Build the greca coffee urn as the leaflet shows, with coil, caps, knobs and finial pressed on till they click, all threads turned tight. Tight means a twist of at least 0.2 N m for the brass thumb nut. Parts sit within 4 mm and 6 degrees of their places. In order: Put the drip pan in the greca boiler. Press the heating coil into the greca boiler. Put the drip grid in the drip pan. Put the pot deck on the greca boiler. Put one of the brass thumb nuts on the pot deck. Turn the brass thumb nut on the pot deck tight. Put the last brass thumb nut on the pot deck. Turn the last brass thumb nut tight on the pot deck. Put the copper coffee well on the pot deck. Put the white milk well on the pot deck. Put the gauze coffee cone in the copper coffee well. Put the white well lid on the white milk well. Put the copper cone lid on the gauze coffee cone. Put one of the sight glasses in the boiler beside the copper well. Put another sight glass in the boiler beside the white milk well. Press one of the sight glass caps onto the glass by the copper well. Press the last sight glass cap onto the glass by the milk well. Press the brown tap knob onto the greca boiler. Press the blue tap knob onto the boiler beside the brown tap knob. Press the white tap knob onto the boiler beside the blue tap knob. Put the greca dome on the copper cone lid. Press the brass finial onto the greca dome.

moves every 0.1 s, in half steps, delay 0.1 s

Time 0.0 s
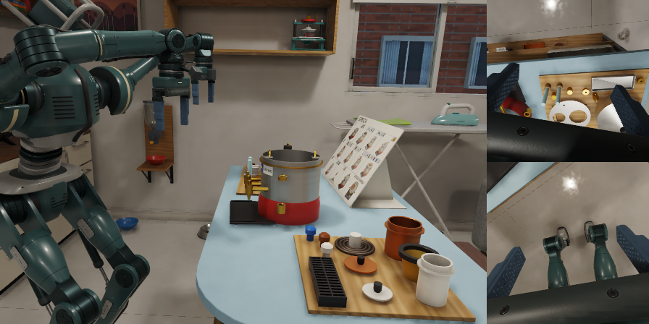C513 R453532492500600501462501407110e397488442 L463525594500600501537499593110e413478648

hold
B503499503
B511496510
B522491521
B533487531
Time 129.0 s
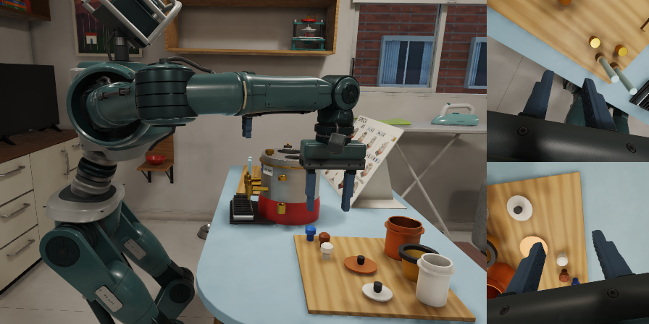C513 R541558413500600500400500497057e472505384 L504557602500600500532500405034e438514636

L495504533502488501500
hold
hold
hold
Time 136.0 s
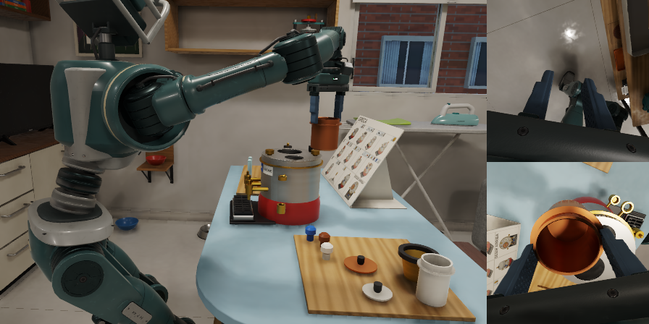C513 R557528501500600501413500450075e526489435 L434559617500600500583500444034e361515605

R427492593
R436508584500498500500
R456528556
R480540526
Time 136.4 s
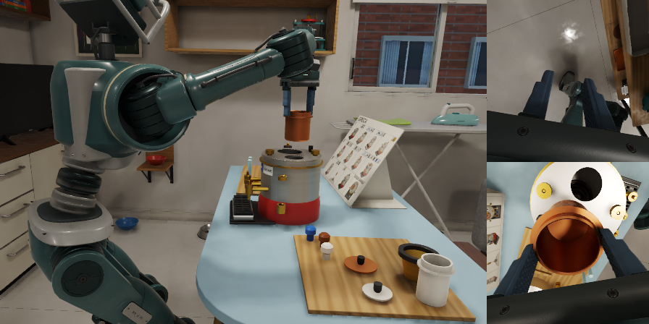C513 R539526523500600500414500449075e523486451 L434558617500600500583500444034e361515605

R495530506
hold
hold
hold
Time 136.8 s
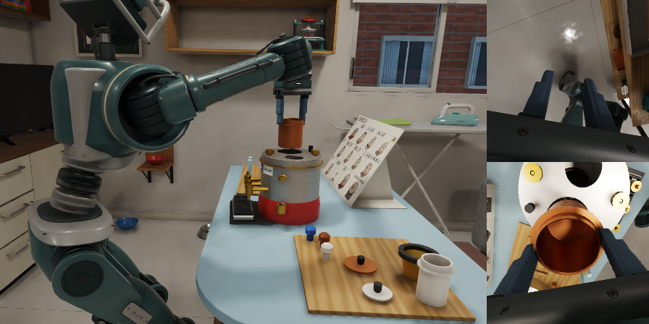C513 R536532526500600500414500449075e524489453 L434558617500600500583500444034e361515605

R503510499
R503524499
R500526500e503506495
R500524500e502504496
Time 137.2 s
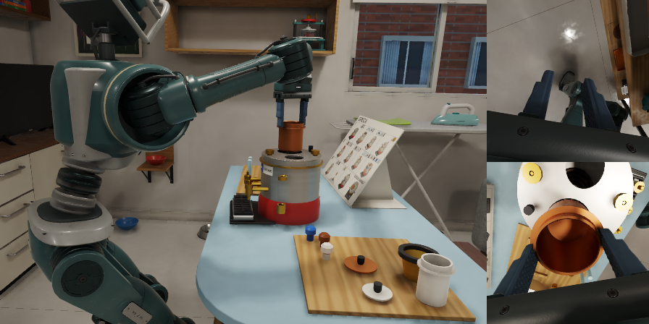C513 R536535526500600500414500449075e524490453 L434558617500600500583500444034e361515605

R500534500e504512496
R500552500e507522495
R500562500e509526496
R500562500e508526497
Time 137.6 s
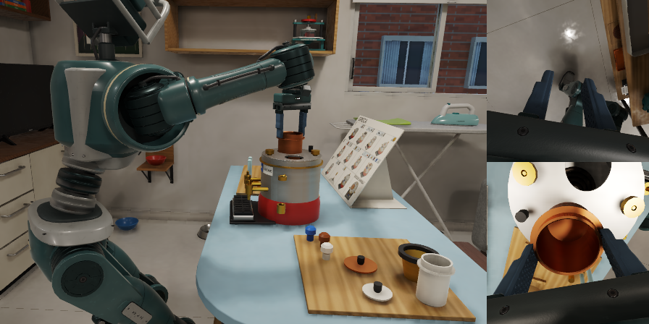C513 R536544526500600500414500449075e525492452 L434558617500600500583500444034e361515605

R498546499
R500526500
R500510500
R500504500500500500510
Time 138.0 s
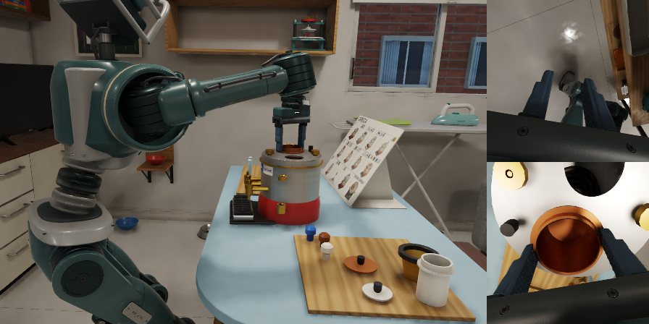C513 R536553526500600500414500449075e527497452 L434558617500600500583500444034e361515605

R500500500500500500506
hold
hold
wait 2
R502472496
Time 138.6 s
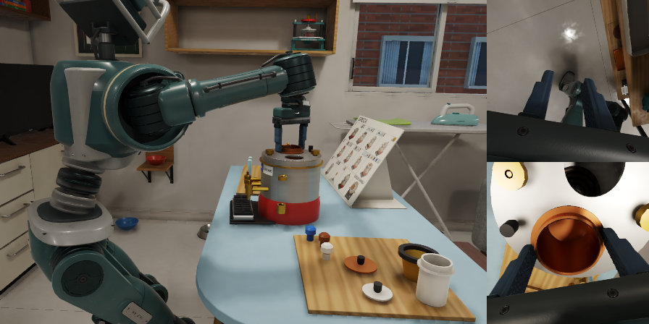C513 R536553526500600500414500449081e527497452 L434558617500600500583500444034e361515605

R505448485500500500486
R522452451
R538474414
R549496393
